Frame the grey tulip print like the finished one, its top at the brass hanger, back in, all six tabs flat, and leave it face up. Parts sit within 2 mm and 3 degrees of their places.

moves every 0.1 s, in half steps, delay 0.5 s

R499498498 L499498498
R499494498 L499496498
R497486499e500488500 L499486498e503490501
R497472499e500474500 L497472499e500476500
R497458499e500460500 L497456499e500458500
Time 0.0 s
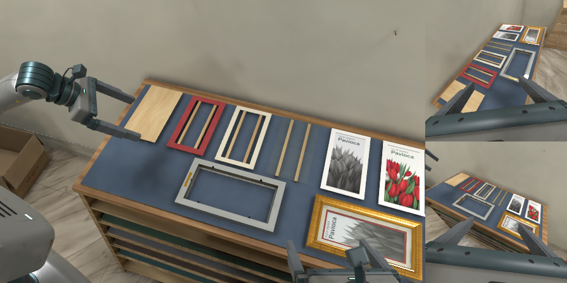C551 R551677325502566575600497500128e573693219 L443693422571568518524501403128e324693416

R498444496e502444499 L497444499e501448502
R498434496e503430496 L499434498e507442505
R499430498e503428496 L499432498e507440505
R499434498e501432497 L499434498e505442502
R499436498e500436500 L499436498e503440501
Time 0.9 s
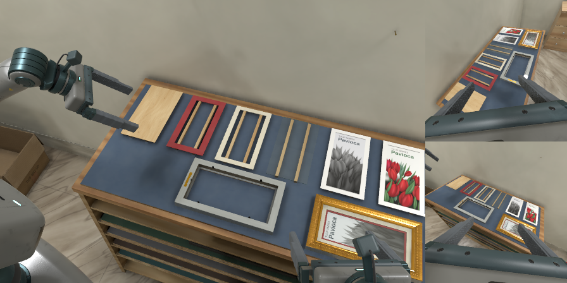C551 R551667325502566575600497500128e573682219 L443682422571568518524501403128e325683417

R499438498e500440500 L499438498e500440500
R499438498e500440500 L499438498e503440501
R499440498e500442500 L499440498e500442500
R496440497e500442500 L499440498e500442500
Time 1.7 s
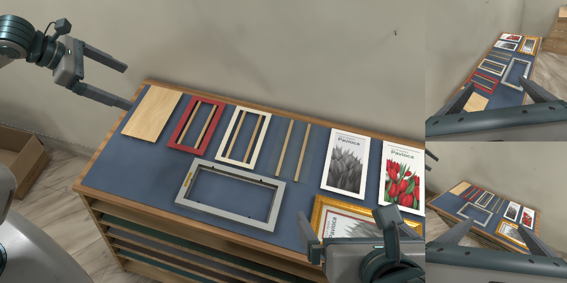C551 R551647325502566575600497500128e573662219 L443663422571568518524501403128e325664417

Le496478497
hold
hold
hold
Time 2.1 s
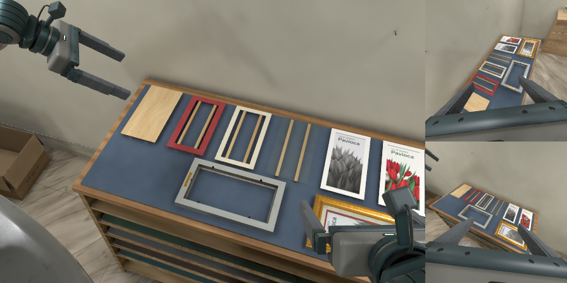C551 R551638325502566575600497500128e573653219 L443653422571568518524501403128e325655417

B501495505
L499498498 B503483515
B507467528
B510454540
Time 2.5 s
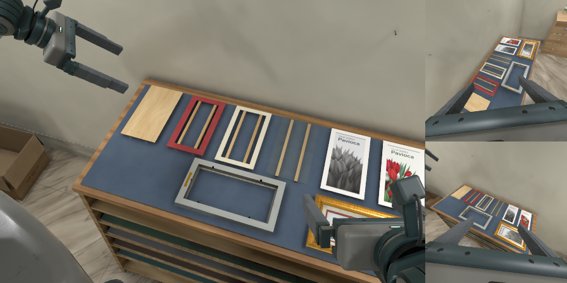C551 R551634325502566575600497500128e573650219 L443649422571568518524501403128e324650416

B513445548
B513441552
B513442550
B512449545
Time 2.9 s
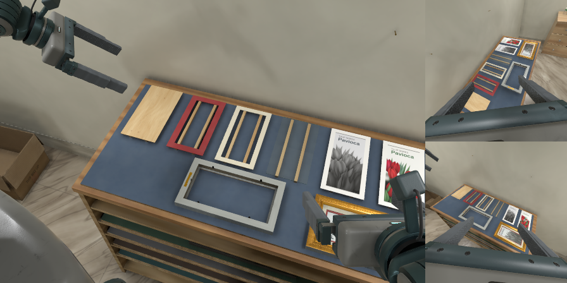C551 R551633326501566575600496501128e576649221 L441649422571568519526501403128e324649413

B509460536
B506474524
hold
hold
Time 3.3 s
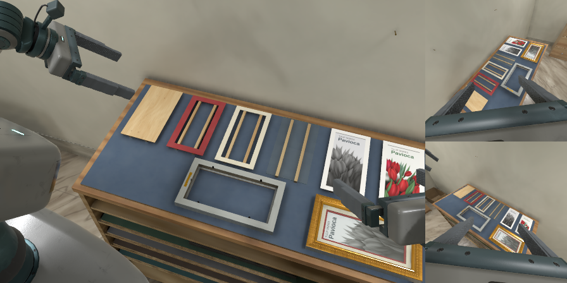C551 R566634335491566575599497514128e602650234 L446649416567568528538501407128e329650394

hold
L495498498
hold
hold
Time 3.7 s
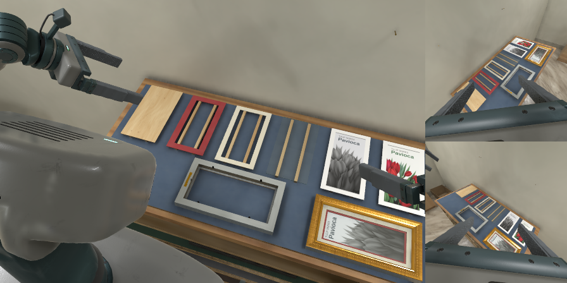C551 R577634344483566573597497525128e623649247 L448649412564568535547501412128e333649376

hold
hold
hold
hold
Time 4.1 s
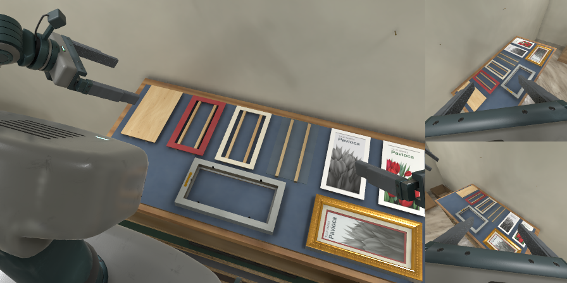C551 R575633345484566573597496525128e623649248 L446649412564568535548501412128e333649376

hold
hold
R499506503500500500460 L506504499499498498460
R498514510500500500460 L512510503496498497460
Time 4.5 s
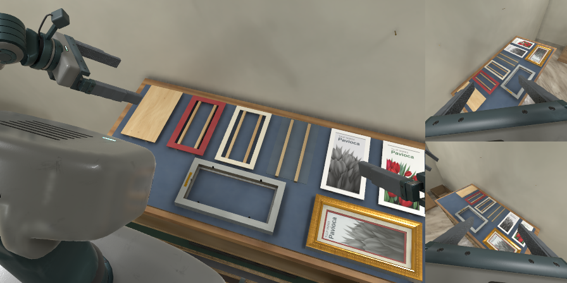C551 R576634345483566573597497525128e623649248 L447649412564568535548501412128e334649377

R497528521500500500460 L529522508494496496460
R496542533500502500460 L542532513492492493460
R498560546500502500460 L559546520488488490460
R496574555500504500460 L573558522485486487474
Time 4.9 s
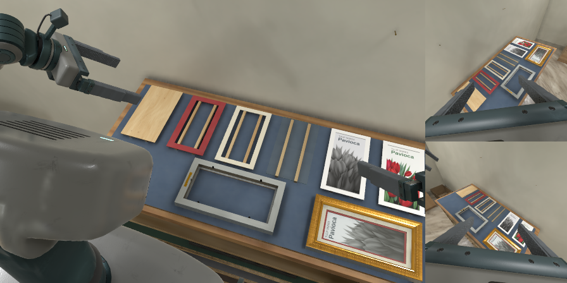C551 R576634345483566573597497525128e623649248 L447649412564568535548501412128e334649377

R496586564500504500466 L585566528482484486500
R493596572 L595574530481484485500
R494604579501504502500 L603582532479482484500
R494610583501504502500 L608586534478480482500
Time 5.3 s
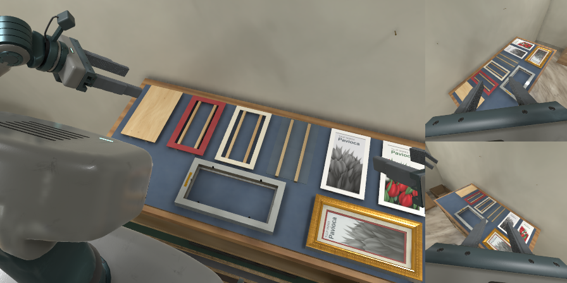C551 R576637348483566573597497525048e623651249 L450652413565568535549498413058e337653379

R493614586 L609588536478480482500
R494616588500504500500 L611590535478480482500
R493616586500504500500 L609590536478480482500
R492616584500504500500 L607588537478480482500
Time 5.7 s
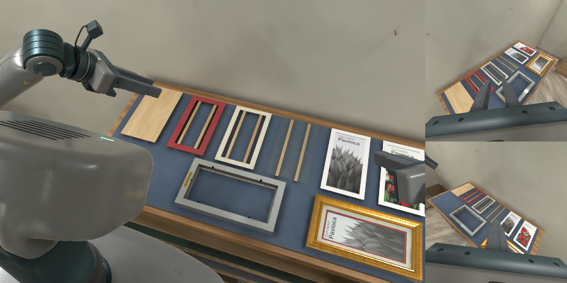C551 R575650357485566573597497523000e621658252 L463662417567567534555486418032e348663383

R493614581500504500500 L603588534479480484500
R494616579500504500500 L601588533479480484500
R494618579500506500500 L599590534481480485500
R495620580 L600594536481480485500
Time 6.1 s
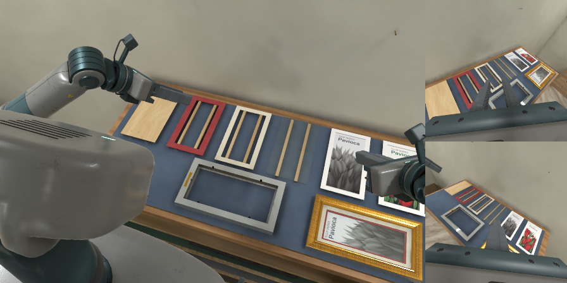C551 R575668371485566574598498521000e616671259 L480676423569565532561471426032e363677384

R495624580500504500500 L600594536481482485500
R495624580500504500500 L600596536481482485500
R494626579500504500500 L597596535481482485500
R494626579500504500500 L597596535481482485500
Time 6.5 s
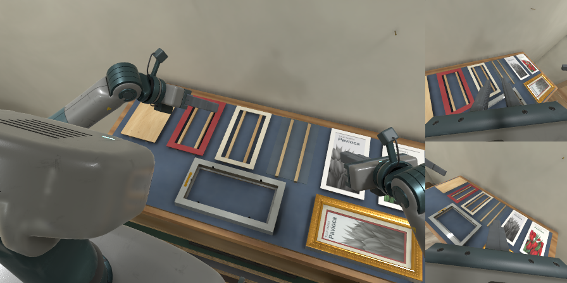C551 R574686384486566574598499520000e608684266 L497690429571562532565457438032e379690382

R494624579500504500500 L597596535481482485500
R494622579500504500500 L595594536483482484500
R496612573500504500500 L589588532483482484500
R497598566500504500500 L579580530484484486500
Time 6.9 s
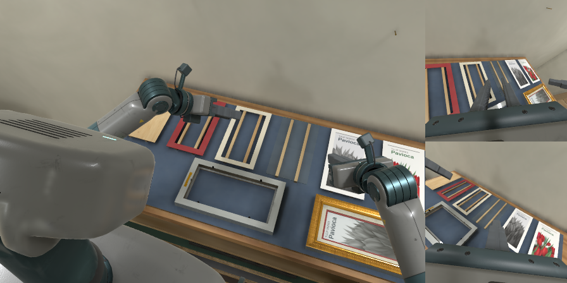C551 R573705397487566574598499518000e599695272 L513705434573560532567446449032e394699378

R496578555500504500500 L568566525485486487500
R495560545500504500500 L554552520486486489500
R497542535500504500500 L541538516488488490500
R499528525 L530528512491490491500
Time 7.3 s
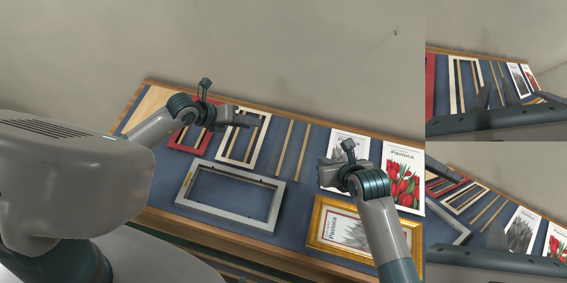C551 R572725410488567574599499516000e590703279 L529720440575558533566435462032e409704373

R499516516 L518516509
hold
L501500502
hold
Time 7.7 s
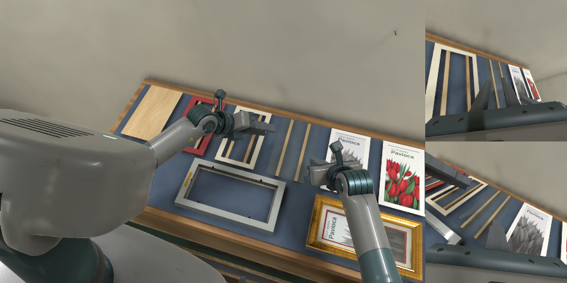C551 R572739419489567574599500515000e583707285 L541732444576555533564428473032e422706370

hold
hold
hold
R496496497 L495494498
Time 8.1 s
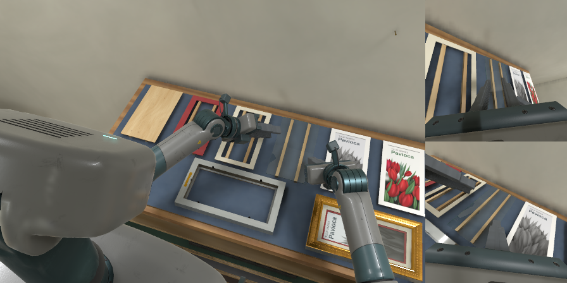C551 R572743423490567574599500513000e581708288 L545736446577554534562425478032e427706368

R495494498
hold
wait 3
R499508498
R499516498
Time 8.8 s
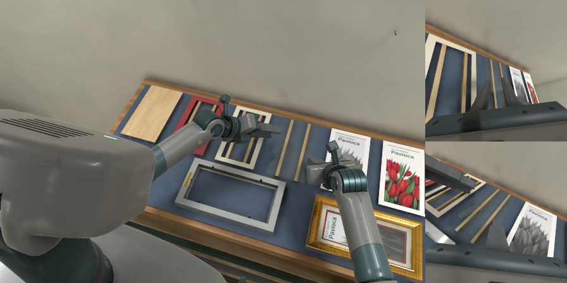C551 R572743423490567574599500513000e581708288 L545736446577554535562425479032e427706368

R497524499
R498522501
R498520501 L498498501
R499518498 L500500500
R498514496 L510508497
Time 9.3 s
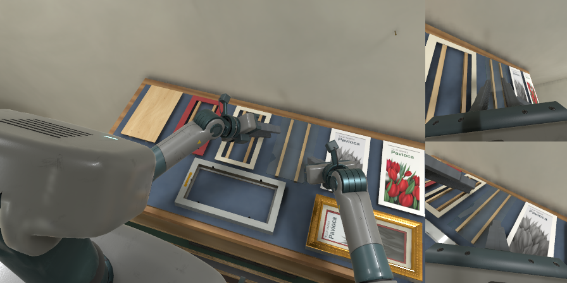C551 R572743423490567574599500513000e581708288 L545736446577554535562425479032e427706368

L519520493
R499506498 L530530488
L537536484
L540530483
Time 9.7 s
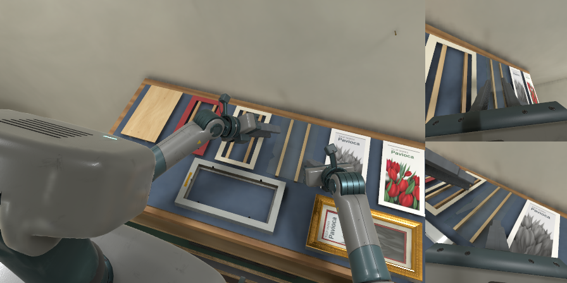C551 R572747423490567574599500513000e580708288 L545736446577554535562425479032e427706368

R499500498 L540520485
R505486496 L536490487
R513466494 L532464489498500501497
R528444489 L528450489
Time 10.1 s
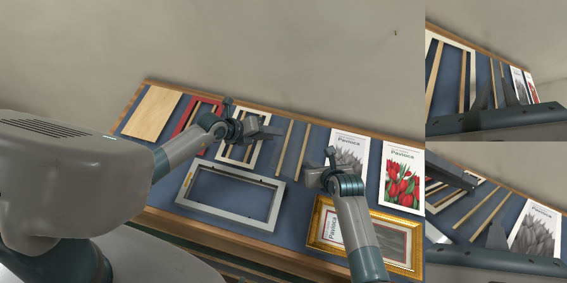C551 R572748423490566574599500513000e579709288 L548739445577553534562424479032e429706368

R540428485 L522448489500500500485e517486512
R556428477 L514462491
R564434476 L506476495
R551454482 L501486497
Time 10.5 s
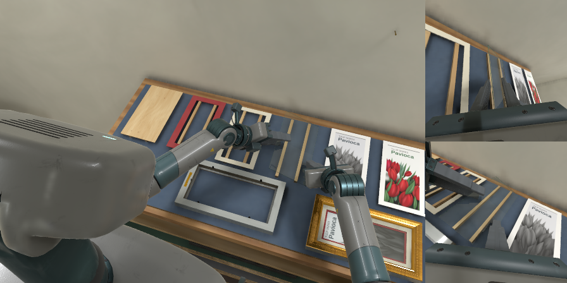C551 R572748423490567574599500513000e579709288 L554742443577554535562425479031e435705366

hold
hold
R501494497 L496496500500500500486
R499496498
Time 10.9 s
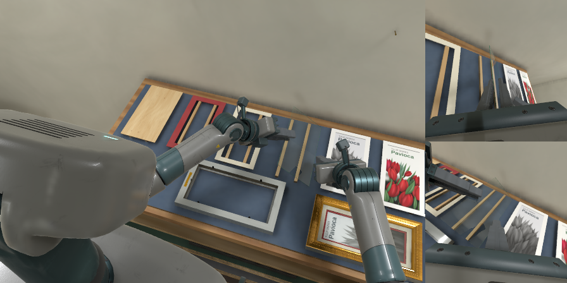C551 R579738420490567574599500513000e585705287 L558735441577554534562425479014e438704367

hold
hold
hold
hold
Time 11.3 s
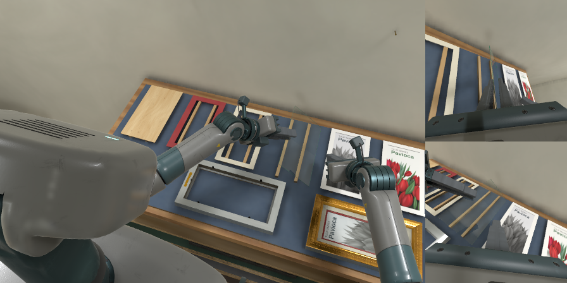C551 R584734419490567574599500513000e590702285 L558734441577554534562425479014e438703367

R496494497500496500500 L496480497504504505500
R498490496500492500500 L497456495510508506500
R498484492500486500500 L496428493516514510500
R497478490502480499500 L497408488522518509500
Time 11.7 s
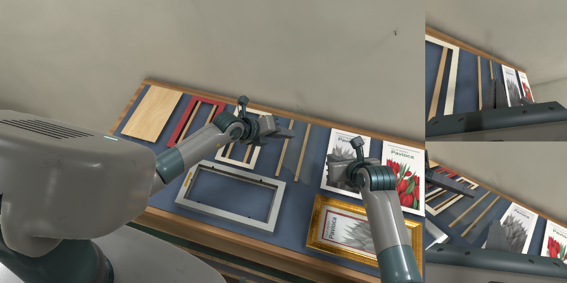C551 R584734419490567574599500513000e590702285 L558733441577553534562424479002e438703367

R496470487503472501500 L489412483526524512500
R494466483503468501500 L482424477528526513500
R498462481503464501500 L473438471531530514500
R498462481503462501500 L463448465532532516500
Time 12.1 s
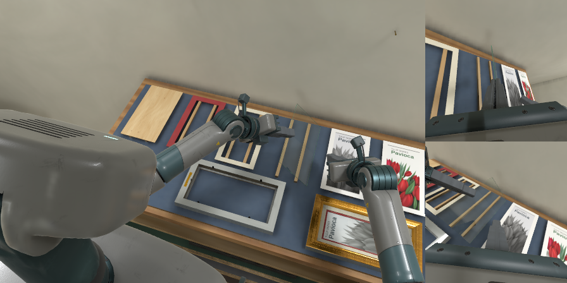C551 R584733419488567573599500515000e590701285 L558731441577554534563426476002e437703368

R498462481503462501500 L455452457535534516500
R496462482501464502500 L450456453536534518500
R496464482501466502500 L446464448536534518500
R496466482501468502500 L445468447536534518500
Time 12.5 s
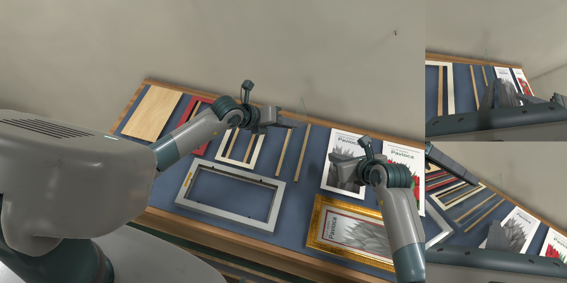C551 R584729417478566572596500529000e595697284 L556718439577555532564435459004e434700373

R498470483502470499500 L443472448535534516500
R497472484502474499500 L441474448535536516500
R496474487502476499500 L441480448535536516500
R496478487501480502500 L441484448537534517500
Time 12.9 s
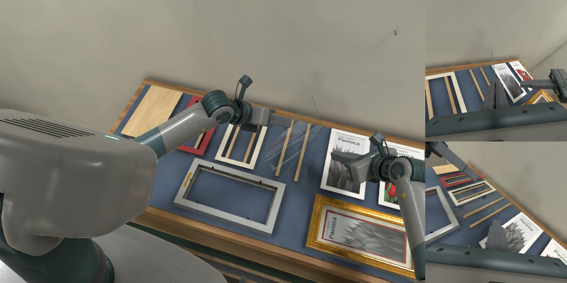C551 R584724414464565567588500548000e601691284 L550711433577557530560451437001e425698378

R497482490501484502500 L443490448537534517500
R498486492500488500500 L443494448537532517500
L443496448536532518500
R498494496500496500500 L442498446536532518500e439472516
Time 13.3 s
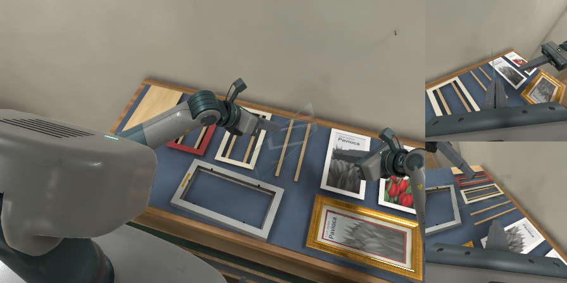C551 R584720412454565561579500561000e604687286 L541707425577559527551471419001e414695382

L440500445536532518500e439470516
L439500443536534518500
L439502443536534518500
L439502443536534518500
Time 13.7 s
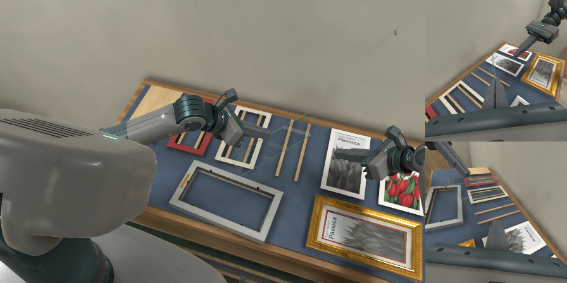C551 R584717410448564556574500568000e605685288 L533706417575561525537493407001e404692385

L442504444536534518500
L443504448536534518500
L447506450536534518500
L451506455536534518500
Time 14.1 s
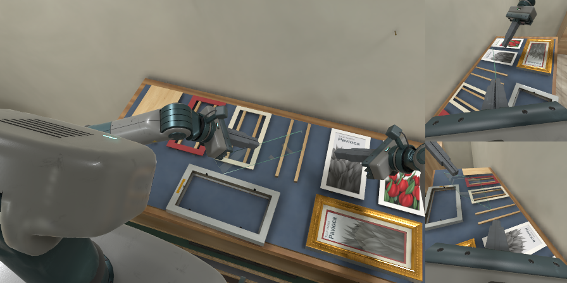C551 R584717410447564556573500569000e605684289 L524706409573563525520515403001e394688387

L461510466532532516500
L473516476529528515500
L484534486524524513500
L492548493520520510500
